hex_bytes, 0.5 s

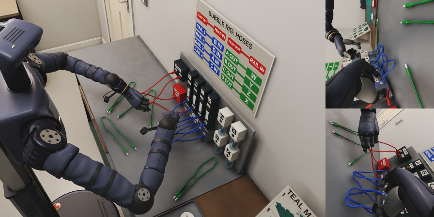R 38 1002 876, 24 94 22, -11 -20 97, 11, tips 17 28 106, 17 66 108, 6 44 74, -10 41 66, -22 39 60. L -81 1038 1046, 66 68 32, -43 0 90, 12, tips 15 -28 124, 15 -66 125, 7 -44 74, -10 -40 66, -22 -39 59. Base. Camera 1157, 0 71 71, 100 0 0

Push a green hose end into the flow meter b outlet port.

B5579891F99A91BBFAE23800800800800800800800800800800800800800800800805822829800800800DFF800800800800800800800800800800800800800800800800800800
